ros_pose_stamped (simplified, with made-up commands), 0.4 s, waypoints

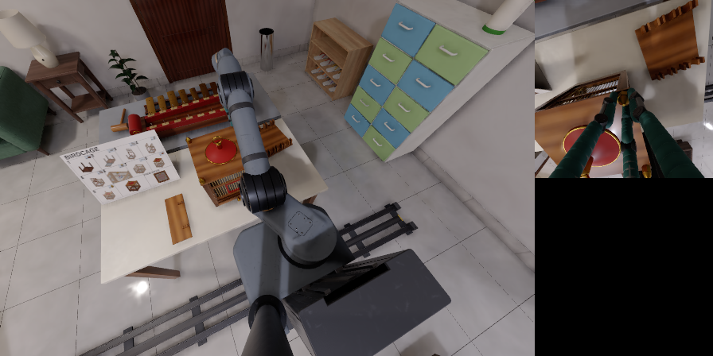R 700 1 283, 0 1 -100, 47 -89 -1, 23. Base. Camera 0 142 962, 45 -20 -87, -41 -91 0
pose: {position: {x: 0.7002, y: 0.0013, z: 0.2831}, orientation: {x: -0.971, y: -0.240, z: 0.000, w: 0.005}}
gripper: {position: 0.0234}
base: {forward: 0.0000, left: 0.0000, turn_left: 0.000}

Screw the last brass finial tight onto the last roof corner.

pose: {position: {x: 0.7002, y: 0.0013, z: 0.2831}, orientation: {x: -0.965, y: -0.261, z: 0.000, w: 0.005}}
gripper: {position: 0.0135}
